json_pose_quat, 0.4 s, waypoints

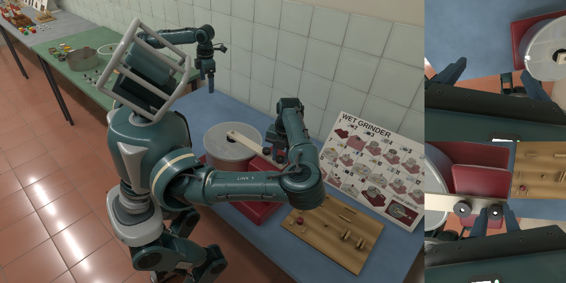R 411 -201 261, 0 1 -100, 55 -84 -1, 31. L 364 248 355, -1 1 -100, -18 -98 0, 110. Base. Camera -117 -727 952, 34 68 -65, 88 -48 -4
{"right": {"position": [0.411, -0.201, 0.261], "rotation": [0.003, -0.959, -0.285, -0.001], "gripper": 0.031}, "left": {"position": [0.364, 0.248, 0.355], "rotation": [0.003, -0.996, 0.091, 0.005], "gripper": 0.110}, "base": [0.000, 0.000, 0.000]}

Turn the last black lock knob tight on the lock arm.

{"right": {"position": [0.409, -0.202, 0.260], "rotation": [0.003, -0.994, 0.109, -0.002], "gripper": 0.001}}
